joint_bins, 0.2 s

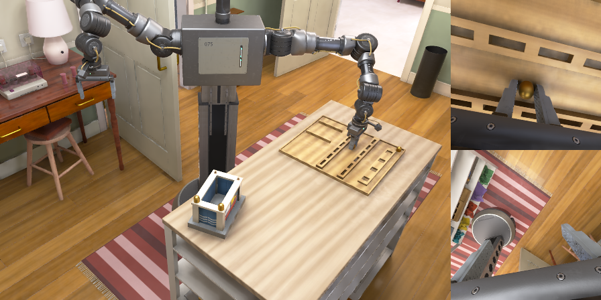R joints -2 128 2 123 -67 31 130, 344 -506 338, 0 0 -100, 0 -100 0, 110. L joints 92 91 -122 102 -60 -6 -36, 287 617 21, 0 0 -100, 71 -70 0, 28. Torso joints 803. Base. Camera 1761 -136 1141, -79 8 -61, 8 100 3

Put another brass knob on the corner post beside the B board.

128 128 128 128 128 128 128 255 128 128 128 128 128 128 128 0 128 128 128 128
